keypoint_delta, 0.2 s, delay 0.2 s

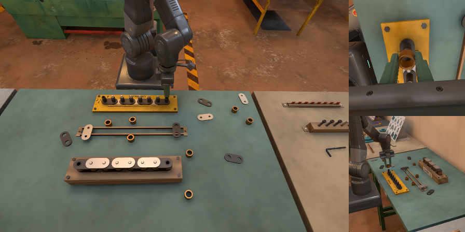R -7 538 532, 0 100 0, 3 0 -100, 26. Base. Camera 626, 4 80 60, 100 -5 0

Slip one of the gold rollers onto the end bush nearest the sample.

R500505499502500474500500526 B500500500
